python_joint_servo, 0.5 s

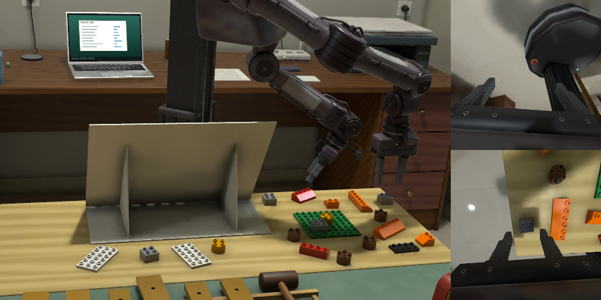R joints 65 4 -96 62 -71 -19 19, 467 16 808, 0 0 -100, -80 -60 0, 49. L joints -12 -3 29 73 9 -91 -29, 185 350 643, -46 -19 -87, 21 -97 10, 110. Torso joints 811. Base. Camera 642 -1711 1472, -33 88 -34, 93 37 6
right.servo_j([1.132, 0.075, -1.669, 1.088, -1.244, -0.330, 0.336])
right.gripper.move(0.049)
left.servo_j([-0.216, -0.045, 0.503, 1.277, 0.163, -1.583, -0.501])
left.gripper.move(0.110)
torso.move(0.811)
base.move(0.000, 0.000, 0.000)

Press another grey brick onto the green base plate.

right.servo_j([1.114, 0.069, -1.683, 1.057, -1.212, -0.332, 0.310])
left.servo_j([-0.215, -0.045, 0.504, 1.275, 0.162, -1.583, -0.501])
